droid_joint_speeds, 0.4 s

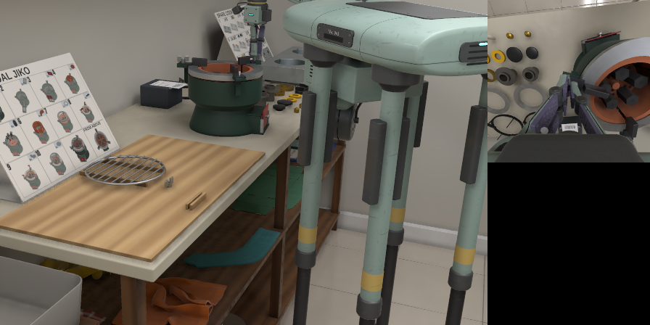R joints 47 123 -85 67 120 -106 170, 776 -75 230, 0 0 -100, -58 81 0, 3. Torso joints 602. Base. Camera -1030 949 606, 82 -45 -35, -47 -88 3

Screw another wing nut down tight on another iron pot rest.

[0.00, 0.00, 0.00, 0.00, 0.00, 0.00, 0.00, 0.83, 0.000, 0.000, 0.000, 0.000]
